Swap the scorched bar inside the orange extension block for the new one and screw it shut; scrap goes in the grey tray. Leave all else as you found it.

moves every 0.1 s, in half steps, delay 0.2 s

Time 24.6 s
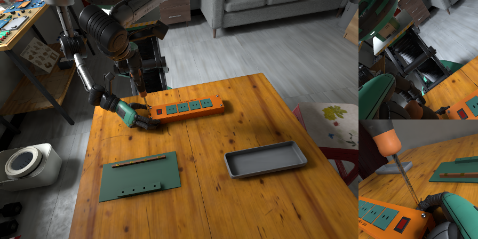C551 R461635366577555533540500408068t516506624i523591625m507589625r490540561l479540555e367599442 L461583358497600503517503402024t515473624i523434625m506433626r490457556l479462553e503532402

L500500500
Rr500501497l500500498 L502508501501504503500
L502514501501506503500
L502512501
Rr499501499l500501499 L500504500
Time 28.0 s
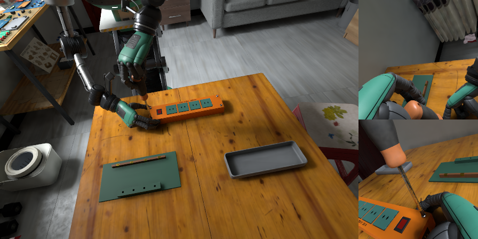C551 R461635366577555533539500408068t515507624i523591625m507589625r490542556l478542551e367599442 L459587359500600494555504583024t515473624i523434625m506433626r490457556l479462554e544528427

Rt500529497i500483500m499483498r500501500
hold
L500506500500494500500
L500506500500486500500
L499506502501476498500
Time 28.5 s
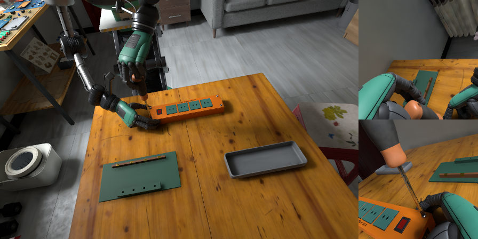C551 R461635366577555533539500408068t515506624i524591625m506589625r490543556l478542551e367599442 L459587358500600494552505585024t515473624i523434625m506433626r490457556l479462554e544528427

L499506502501462498500e485500483
L498506499501446498500
L501506498501430498500
L498506499501418498500e448506451
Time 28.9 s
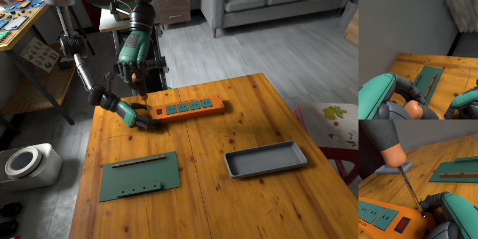C551 R461635366577555533539500408068t515506624i524591625m506589625r490543556l478542551e367599442 L459587358502600495529505596024t515473624i523434625m506433626r490457556l479462554e541528424

L499506497501404498500
L499506497501396498500e417510437
L499506497501392498500
L501506498501394498500e407504448
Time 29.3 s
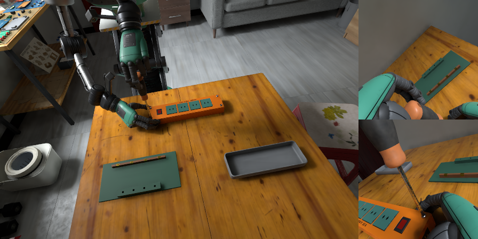C551 R461635366577555533539500408068t515506624i524591625m506589625r490543556l478542551e367599442 L459587358504600497467504594024t515473624i523434625m506433626r490457556l479462554e529530413

L501506498501394496500e404472455
L503506499501392496500e401446463
L503506499501392496500e403442472
L503504499501398498500e412448482
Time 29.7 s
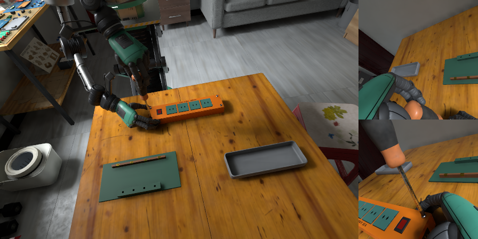C551 R461635366577555533539500408068t515506624i524591625m506589625r490543556l478542551e367599442 L459587357505600501412504547024t515473624i523434625m506433626r490457556l479462554e510525404

L503504499501408498500e426462490
L503504499501424498500e444480495
L503504499501444498500
L503504499500462500500e479500498
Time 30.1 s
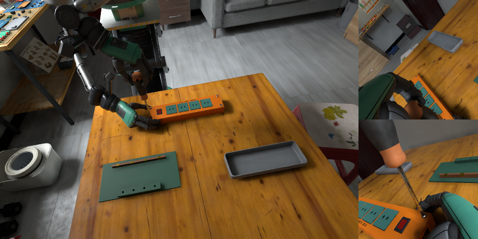C551 R461635366577555533539500408068t515506624i524591625m506589625r490543556l478542551e367599442 L460587357504600504401504485024t515473624i523434625m506433626r490457556l479462554e496517402

L502504501
hold
hold
L500496500500502500500
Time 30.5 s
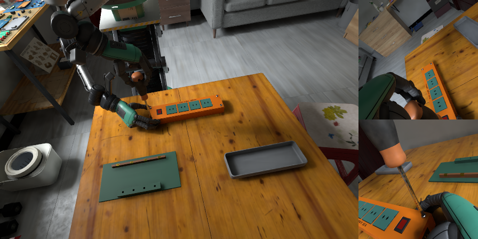C551 R461635366577555533539500408068t515506624i524591625m506589625r490543556l478542551e367599442 L460587357503600504405504469024t515473624i523434625m506433626r490457556l479462554e493517402

L500488500500506500500
L500488500500514500500
L500492500500526500500
L499496502500548500500
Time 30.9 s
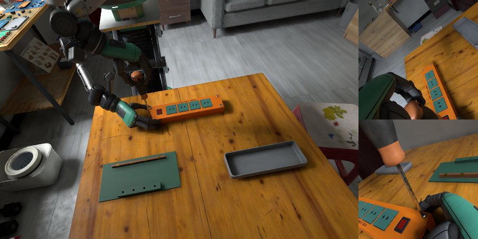C551 R461635366577555533539500408068t515506624i524591625m506589625r490543556l478542551e367599442 L460585357503600504404504473024t515473624i523434625m506433626r490457556l479462554e494515402

L499498502500572500500
L499500502500594500500e543462515
L497498503500608500500
L499498504500614500500e568458529
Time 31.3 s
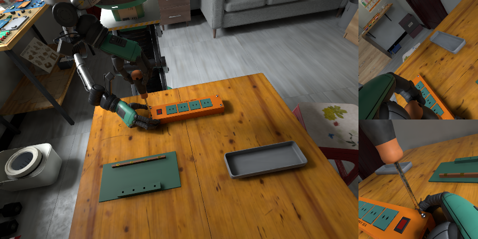C551 R461635366577555533539500408068t515506624i524591625m506589625r490543556l478542551e367599442 L460585357505600502405504529024t515473624i523434625m506433626r490457556l479462554e500510404

L499498504501616503500
L500500504501616503500e590472544
L500500506499616502500
L500498504499616502500e596492557
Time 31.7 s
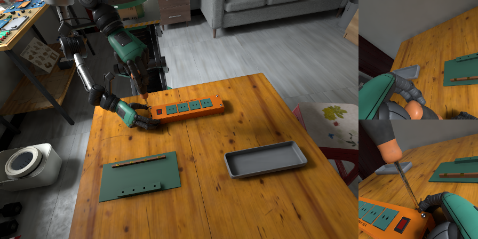C551 R461635366577555533539500408068t515506624i524591625m506589625r490543556l478542551e367599442 L459585358505600499448504585024t515473624i523434625m506433626r490457556l479462554e515503411

L502500505501614503500
L503498503501606503500e571504554
L503500503501596503500e545490544
L502500501500584504500e519480529
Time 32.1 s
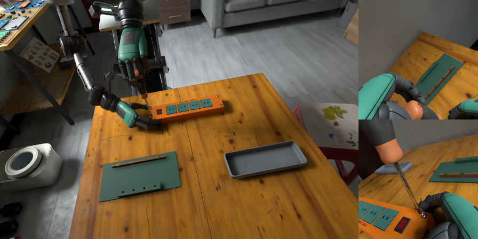C551 R461635366577555533539500408068t515506624i524591625m506589625r490543556l478542551e367598442 L459585359503600496532503595024t515473624i523434625m506433626r490457556l479462554e533503422

L503496497499570504500
L504496495499558504500e516516508
L504496495499554502500e533558504
L503500497501558503500e540590503
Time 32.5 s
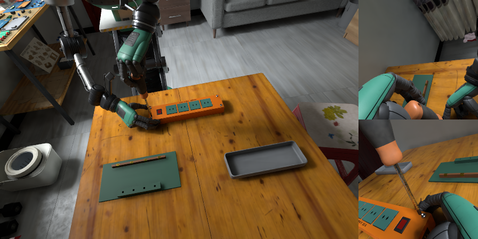C551 R461635366577555533539500408068t515506624i524591625m506589625r490543556l478542551e367599442 L459585359500600494573504568024t515473624i523434625m506433626r490457556l479462554e536501426

L504500500502566501500e531604497
L504500500500574500500e513608488
L503500499499582502500
L503502499499598502500
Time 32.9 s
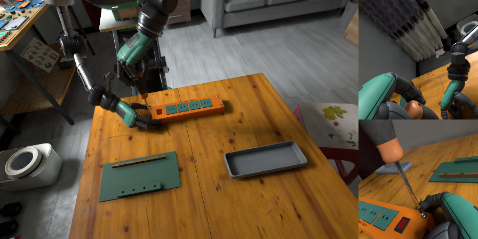C551 R461635366577555533539500408068t515506624i524591625m506589625r490543556l478542551e367599442 L460585359498600496596503528024t515473624i523434625m506433626r490457556l479462554e542520425

L501498498499610502500
Rt500530496i498483499m501484497 L501498498499618502500e415524432
L501498496500618500500
L500500496500614500500e388500434
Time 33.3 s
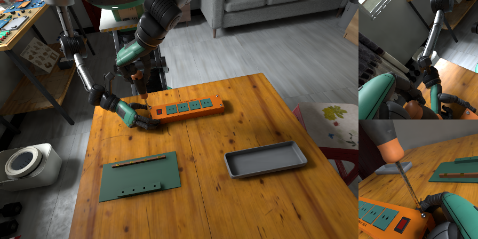C551 R461635366577555533539500408068t515506624i523591625m506589625r490543556l478542551e367599442 L461585359494600498593504463024t515473624i523434625m506433626r490457556l479462554e532530415

L499502497501606498500e388492445
L499498497499592497500
L500496496499576497500
L501498498500558496500
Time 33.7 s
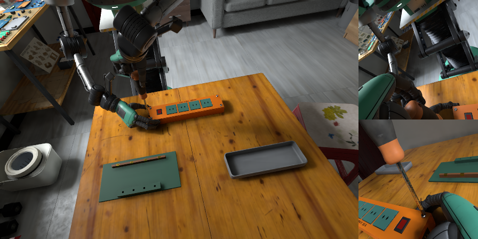C551 R461635366577555533539500408068t515506624i523590625m507588625r490543556l478542551e367599442 L461585358493600503544505410024t515473624i523434625m506433626r490457556l479462554e511530404

L501498498498540495500
L501498498498522495500
hold
hold
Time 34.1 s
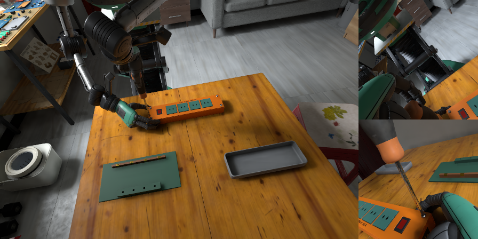C551 R461635366577555533539500408068t515506624i523590625m507589625r490543556l478542551e367599442 L461585358495600504514505401024t515473624i523434625m506433626r490457556l479462554e502530402

hold
L502502501
L502504501498498499500
L500506500e504494501
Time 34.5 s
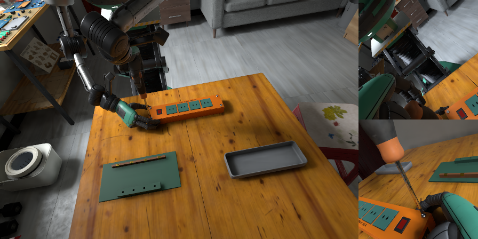C551 R461635366577555533539500408068t515506624i523590625m507589625r490543556l478542551e367599442 L461585358496600504514504401024t515473624i523434625m506433626r490457556l479462554e502530402

L499506502
L499508502
L500508500
L500508500
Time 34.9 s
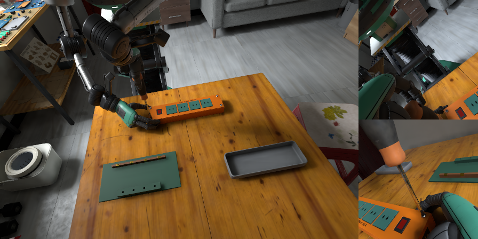C551 R461635366577555533539500408068t515506624i523590625m507589625r490543556l478542551e367599442 L461587358496600503515504401024t515473624i523434625m506433626r490457556l479462554e502530402

hold
hold
hold
L500506500500492500500
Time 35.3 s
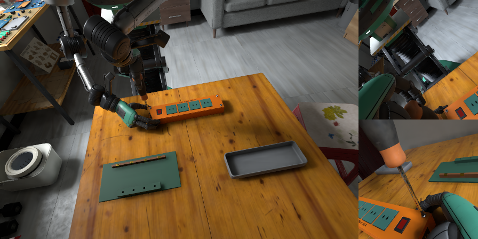C551 R461635366577555533539500408068t515506624i523591625m507589625r490543556l478542551e367599442 L461587358496600503515504401024t515473624i523434625m506433626r490457556l479462554e502530402

L500506500500480500500
L502506501500464500500
L502506501500450500500
Rt501530496i500484500m499484498 L501506503500434500500e567502522
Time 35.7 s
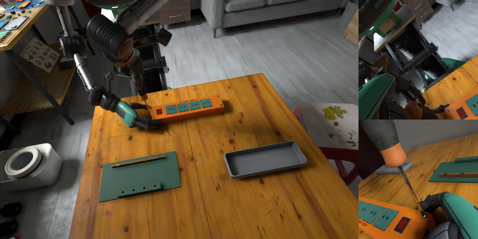C551 R461635366577555533539500408068t515506624i523591625m507589625r490543556l478542551e367599442 L461587358496600503528504404024t515473624i523434625m506433626r490457556l479462554e505530403

L501506503501420498500
L501506503501404498500
L499506504500394500500e605498557
L500506504499390502500
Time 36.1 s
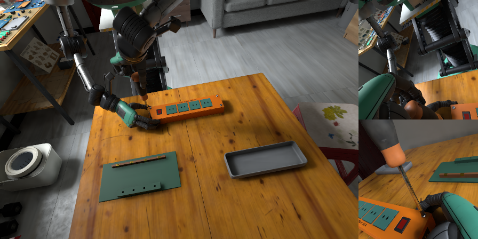C551 R461635366577555533539500408068t515507624i523591625m506589625r490543556l478542551e367599442 L461587358496600500573503431024t514473624i523434625m506433626r490457556l479462554e520531408

L501506503500388500500e588480565
L499506502500388500500
L497506501500390500500e552446553
L497506503499406502500
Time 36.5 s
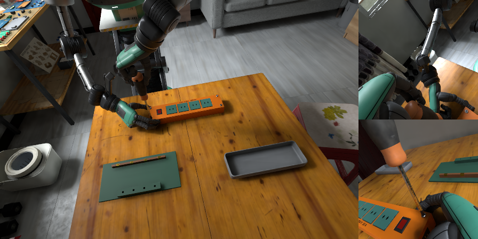C551 R461635366577555533539500408068t515507624i523591625m506589625r490543556l478542551e367599442 L460587358498600497600502502024t514473624i523434625m506433626r490457556l479462554e538526421

L499506502499424502500e507432520
L499506502500434500500e494442509
L499508502501436498500e494462504
L497508503500434500500e498500499
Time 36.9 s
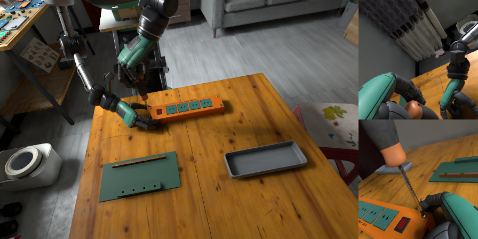C551 R461635366577555533539500408068t515507624i523591625m506589625r490543556l478542551e367599442 L460587359499600495580503560024t514473624i523434625m506433626r490457556l479462554e541514426

L497508501500434500500e504534495
L501508498501426498500e499548487
L501508496501410498500
L499508497499396497500
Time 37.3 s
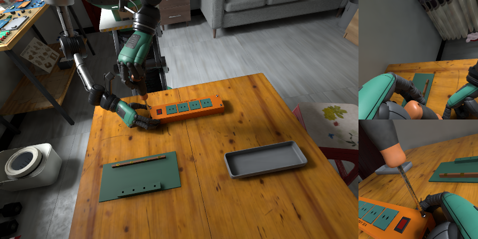C551 R461635366577555533539500408068t515507624i523591625m506589625r490543556l478542551e367599442 L459587359501600496549503587024t514473624i523434625m506433626r490457556l479462554e541517425

L497508497499390497500e433510437
L497508497499388497500e417506433
L500508496501388496500e405504435
L501508498501388496500e398502442
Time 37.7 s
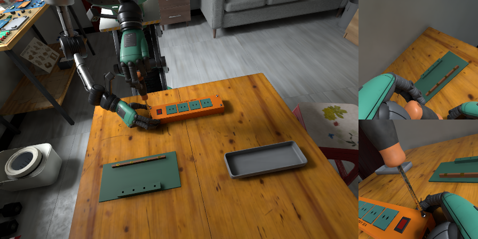C551 R461635366577555533539500408068t515507624i524591625m506589625r490543556l478542551e367599442 L459587358503600497467504594024t514473624i523434625m506433626r490457556l479462554e530520415

L501508498501388496500e403514451
L502508501501388496500e403496462
L503508499501388498500e407492469
L503508499501392498500e414488479
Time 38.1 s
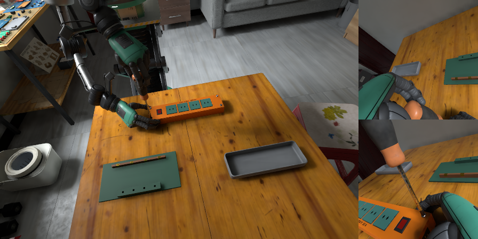C551 R461635366577555533539500408068t515507624i523591625m506589625r490543556l478542551e367599442 L460587358504600501410503544024t514473624i523434625m506433626r490457556l479462554e511520405

L503508499501402498500e429498485
L502506501501418498500e451518489
L502506501501438498500
L502504501501456498500
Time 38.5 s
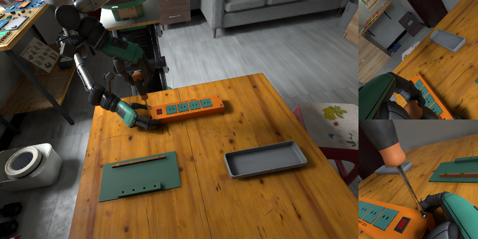C551 R461635366577555533539500408068t515507624i524591625m506589625r490543556l478542551e367599442 L460587357503600503401503488024t514473624i523434625m506433626r490457556l479462554e498519402

L502496501
L500490500500500500500
L500490500500516500500
L498494499500532500500
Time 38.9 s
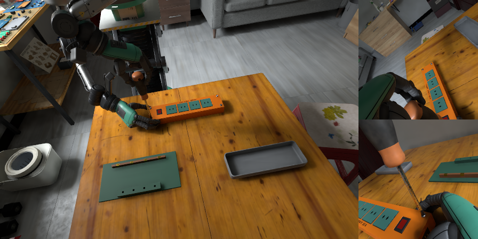C551 R461635366577555533539500408068t515506624i524591625m506589625r490543556l478542551e367599442 L460586357503600504405504470024t514473624i523434625m506433626r490457556l479462554e496521401

L497498501500554500500
L497498501500576500500e535470510
L499498502500596500500
L499500502500610500500e564458523
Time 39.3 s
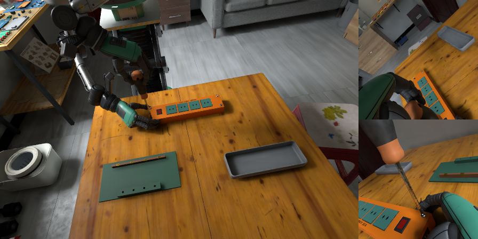C551 R461635366577555533539500408068t515507624i524591625m506589625r490543556l478542551e367599442 L460585357504600503400504505024t514473624i523434625m506433626r490457556l479462554e500517402

L499500504501614503500
L498498506501616503500e581464539
L500498504499616502500
L500498504499616502500
